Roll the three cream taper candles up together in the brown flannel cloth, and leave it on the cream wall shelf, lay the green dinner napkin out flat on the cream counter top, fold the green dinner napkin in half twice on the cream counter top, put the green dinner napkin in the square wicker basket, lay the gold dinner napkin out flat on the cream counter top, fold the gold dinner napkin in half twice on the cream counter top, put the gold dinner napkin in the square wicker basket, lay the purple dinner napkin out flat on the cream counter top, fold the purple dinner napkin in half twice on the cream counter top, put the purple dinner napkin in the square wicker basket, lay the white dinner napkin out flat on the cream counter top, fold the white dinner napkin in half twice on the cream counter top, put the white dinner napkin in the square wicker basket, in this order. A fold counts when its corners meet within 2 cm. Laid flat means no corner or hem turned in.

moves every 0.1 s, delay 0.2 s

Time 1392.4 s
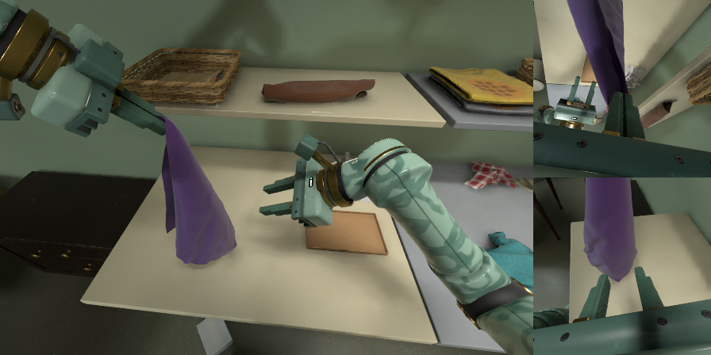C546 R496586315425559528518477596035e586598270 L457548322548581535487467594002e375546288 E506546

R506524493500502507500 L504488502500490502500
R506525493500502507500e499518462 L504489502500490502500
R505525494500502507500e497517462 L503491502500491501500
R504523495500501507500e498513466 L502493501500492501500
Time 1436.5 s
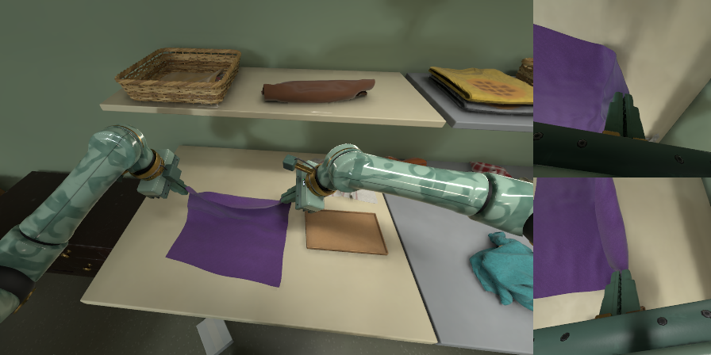C546 R510617342452582532510469594002e597564286 L439618348524593527511470595002e389592277 E506546

R502522520503501499500 L502523520
R501522520502501499500 L502522520503499500500
R502522520502501499500e485507505 L502522521
R502522521502501499500 L503522521503500499500
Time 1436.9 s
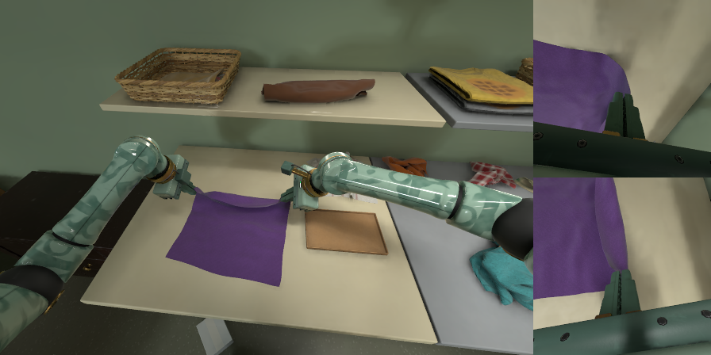C546 R511628351454581535510465593002e592569287 L440629357524592530511466593002e396598278 E506546

R502522520502501499500 L503522521
R501521518502501499500 L502520520502500500500
R501518517502500499500 L502517517502500500500
R501515514 L502514514503500500500
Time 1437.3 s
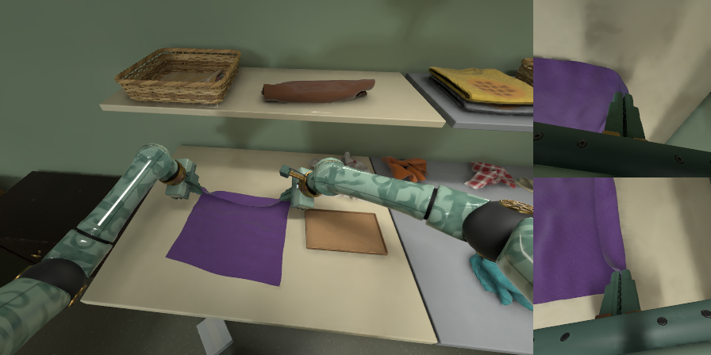C546 R512638360456581538511463592002e585573289 L441639366525591533511464593002e403600280 E506546

R501510510501501499500 L501510511
R501505507 L501506507
R501502503 L500502503
R500501500501500500500
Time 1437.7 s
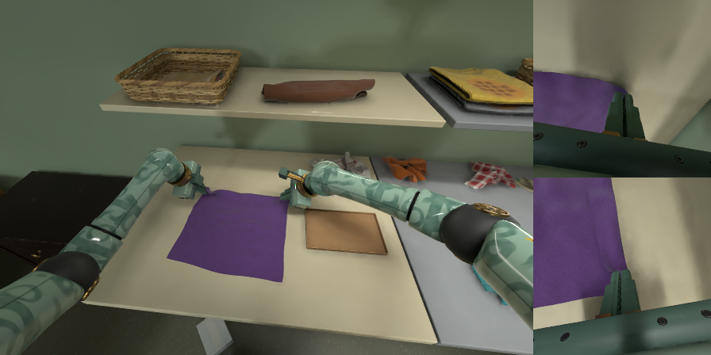C546 R512644365457581539510462592002e578577290 L442645372525590535511462592002e408600283 E506546

L500498500501499500500
hold
hold
hold
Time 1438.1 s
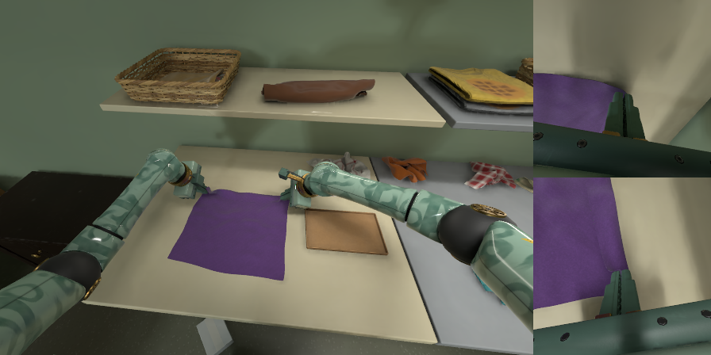C546 R512645366457581540510461591002e578577290 L442645372525590536510461592002e408600284 E506546

R500499501500500499509 L500499501501500500509
R500498503501500499519 L500498503501500500520
R501497505502501499500 L499498505501500501500
R502497506502501498511 L500497506502500501510
R502497507 L500497507
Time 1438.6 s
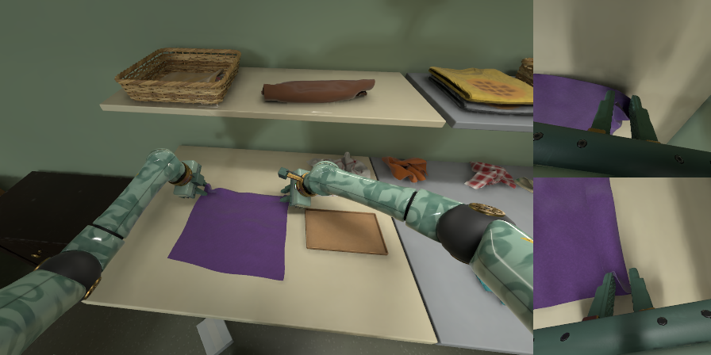C546 R512645367458581540510460591021e577577290 L442645373524590536510460591022e408600284 E506546

R502497507501501498500 L499498507502499500500
R503498508502501498500 L499498508503499501500
R504499508503501498500 L498499509503499501500
R506499509503501498500 L497499510503499501500
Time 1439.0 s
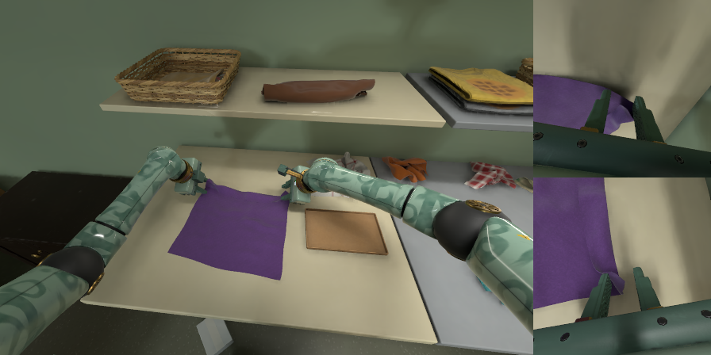C546 R513644370461582543510458590032e576576291 L441644376523589539510458590032e409599285 E506546

R507499510503501498500 L495499511503499501503
R506499510503501498500 L495499510503499502503
R506499509503501497500 L495499510504499502500
R506499506503501497500 L496499508504500501500
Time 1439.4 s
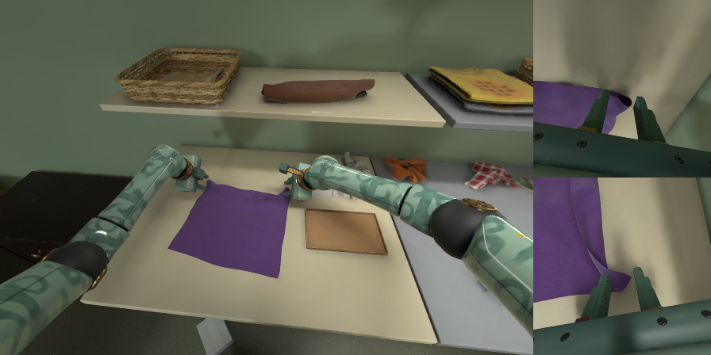C546 R516643374464581546510454588032e574576292 L440644381521588543510454588035e411598287 E506546

R504499504503502498503 L497498505503500501500
R502495501502502498500 L498494501502499502500
R501489499500502497500 L499489498501498502503
R501484497500501497500 L500484496500498502500
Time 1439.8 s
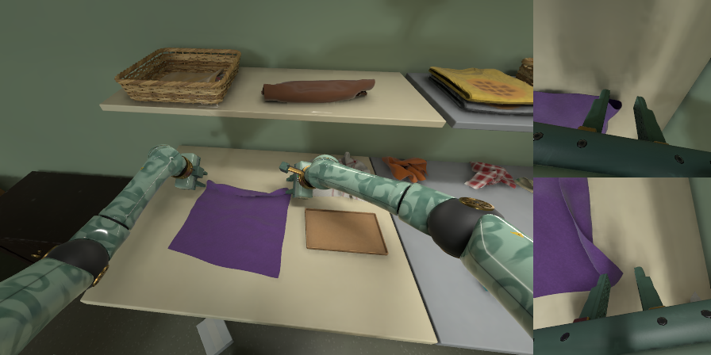C546 R518643377468580550510450586035e573575292 L438644384519586547510450586035e411597288 E506546

R500481496500501497503 L499481495500499502500e499501498
R500483494500502497500 L500483495500499502500
R499487493499502497500 L500488493500499502500
R499494488496501497500 L500493489497499502500
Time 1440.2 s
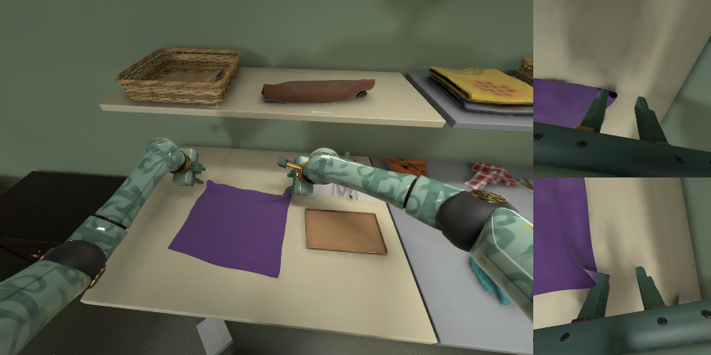C546 R518636375473582551510450586038e576572293 L438637383516586548510450586038e410597287 E506546

R498499484493501496500 L499498484493500502500
R497501477490501495500e499491504 L499501477491500502500
R496501470489501495503e500490504 L500501471490500503503
R497501465488502494500 L499501466489500503500
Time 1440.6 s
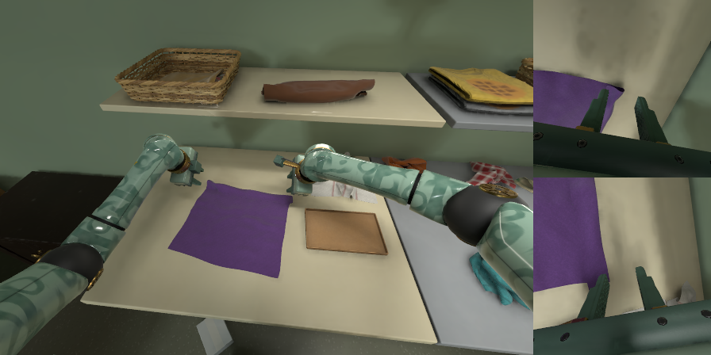C546 R517634370478586545509456589038e577569294 L438634377512589543510456589038e409598286 E506546

R497501461488502494500 L499501462488499503500
R496501459487502494500 L499502460488499503500
R496501458487502494500 L499501460488500503500
R495501459487501494500 L499501461487500503500
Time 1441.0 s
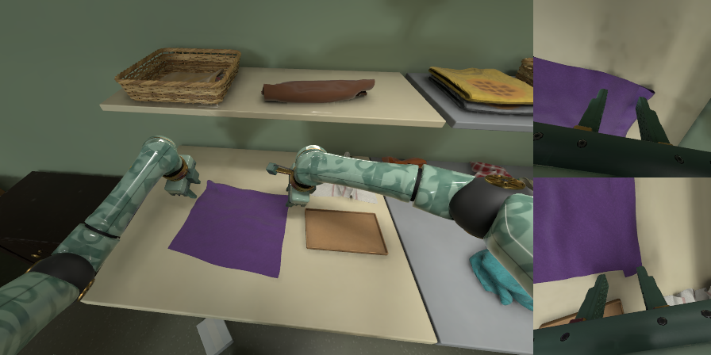C546 R516635355486594530509471595041e578566295 L437635362508595529511471595041e406599283 E506546

R496500461488501494500 L499501462488500503500
R497500465488502495500 L499500467489500503500
R497500471489502495500 L500500472489500502500
R498501478490501496500 L500500479490499502500e496496501
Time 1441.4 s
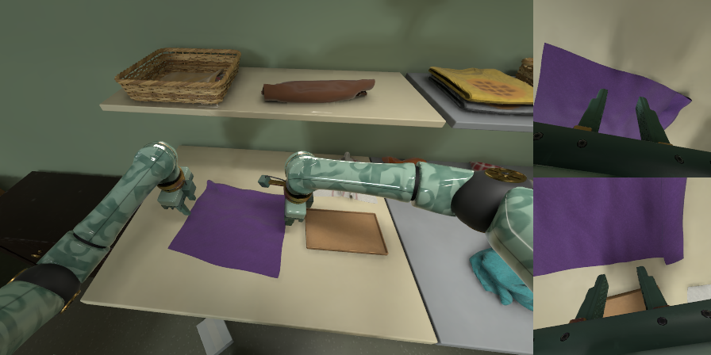C546 R513635338494599514510487599041e577563296 L437635346503599513512487598041e402600279 E506546

R498500485492501497500 L500501486492499502500
R499499492495500498500 L500500493
hold
L500499499
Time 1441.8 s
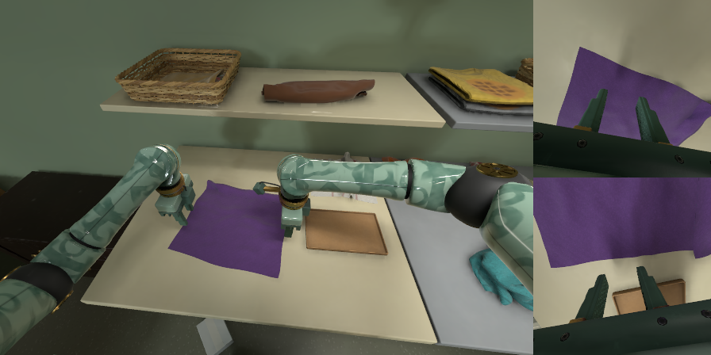C546 R512635330500600501511499599041e574562297 L437636338500600501511499599041e399599279 E506546

R500500500
L500500500
R499502502500502500500 L500502504500502500500
R498504505500503500500 L500503509500503500500
R498506508500503500500 L500506516500503500500
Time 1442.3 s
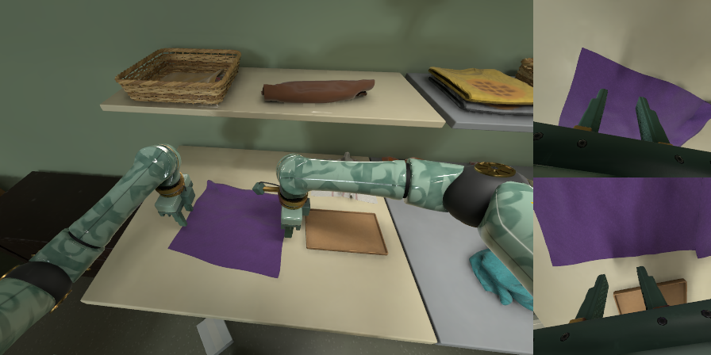C546 R513636330500600500511500599041e574562297 L436636338500600500511500599041e399598279 E506546

R497508511500504500500 L499509522500504500500
R496511514501504500500 L499511526500504500500
R496513515501504500500 L499513528500504500500
R496513514500505500500 L500513527501505500500
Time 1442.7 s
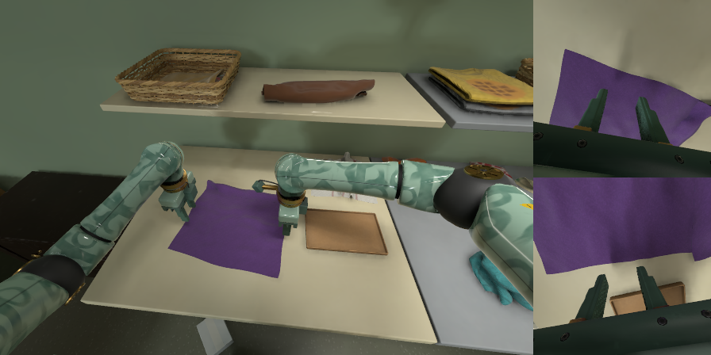C546 R512638333500600499516501599041e571563297 L436638345500600500516500599041e404599283 E506546

R496512513500504500500 L500513525501505500500
R497511509501503500500 L499512519501504500500
R499510506501503500500 L499510513
R500510503 L500509506502501500500
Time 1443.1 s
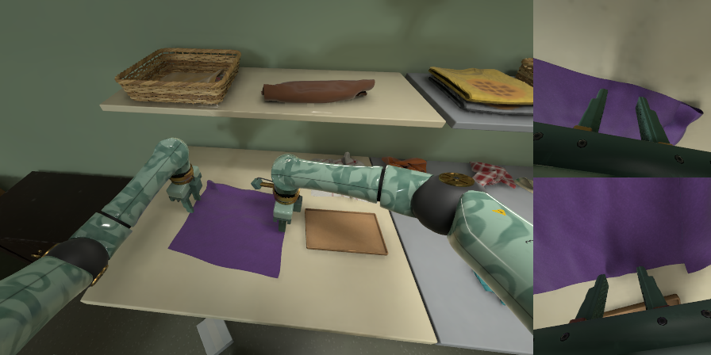C546 R510644339500600499522501598041e564567297 L436644356500600499523501597041e412596289 E506546

R500508501 L500508502
R499506499 L500507499
R499505499 L500505499
hold
